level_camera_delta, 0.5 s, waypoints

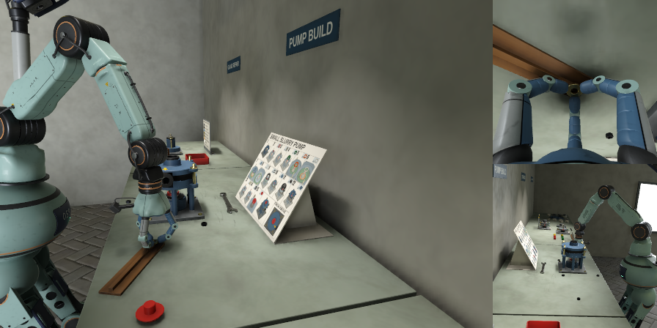R -249 396 775, 0 100 0, 14 0 99, 20, tips 0 -19 131, 15 9 132, -15 8 132. Base. Camera 1258, 0 22 98, 100 -1 0

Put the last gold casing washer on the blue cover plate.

R500487500500500500485t500502500i496497498m504498498 B500500500
